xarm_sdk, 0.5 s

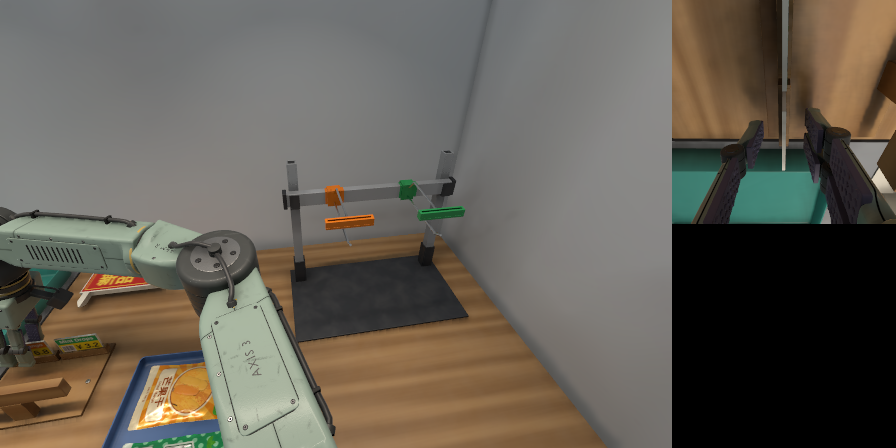R 507 625 853, -9 24 -97, -95 -32 0, 40. Base. Head 9 33. Camera 244 13 1350, 83 12 -55, 15 -99 0
arm.set_servo_cartesian([507.5, 624.9, 853.4, 179.8, 15.0, -71.2])
arm.set_gripper_position(283)
base.move(0.0, 0.0, 0.0)
head.move(8.6, 33.3)

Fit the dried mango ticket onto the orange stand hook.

arm.set_servo_cartesian([507.4, 624.9, 853.8, 179.9, 15.0, -71.2])
arm.set_gripper_position(0)
base.move(-0.1, 0.2, 0.0)
head.move(8.7, 33.2)
